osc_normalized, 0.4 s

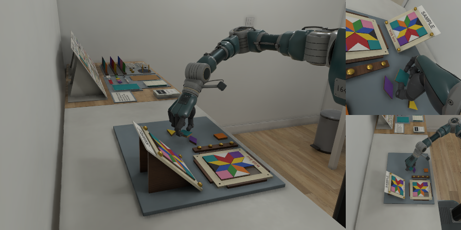R 496 -261 867, 1 -1 -100, 78 63 0, 20, tips 17 22 107, 17 70 108, 7 44 64, -10 42 58, -22 41 52. Base. Camera 831 564 1287, -31 -88 -37, -94 33 2

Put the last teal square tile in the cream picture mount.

[-0.251, 0.463, -0.004, -0.005, -0.001, 0.468, 0.89, 0.000, 0.000, 0.000, 0.000, 0.000, 0.000, 0.000, 0.000, 0.000, 0.000, 0.000, 0.000, 0.000, 0.000, 0.000, 0.000, 0.000, 0.000]
